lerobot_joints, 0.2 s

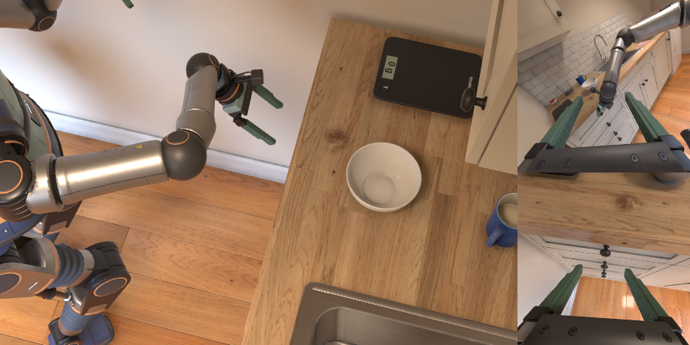R joints 94 22 -117 84 -124 75 115, 595 -204 117, 51 -39 -77, -65 -76 -5, 80. L joints 42 7 4 108 85 -98 128, 449 57 384, 14 -97 -21, -93 -5 -37, 80. Torso joints 330. Camera 82 -1012 1740, 23 39 -89, 86 -50 0
{"right_j1.pos": 94.5, "right_j2.pos": 22.5, "right_j3.pos": -117.1, "right_j4.pos": 84.1, "right_j5.pos": -123.6, "right_j6.pos": 75.2, "right_j7.pos": 115.2, "right_grip.pos": 100, "left_j1.pos": 42.1, "left_j2.pos": 6.6, "left_j3.pos": 3.9, "left_j4.pos": 108.3, "left_j5.pos": 84.6, "left_j6.pos": -98.1, "left_j7.pos": 128.5, "left_grip.pos": 100, "t1.pos": 330.2}

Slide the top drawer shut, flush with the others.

{"done": true}
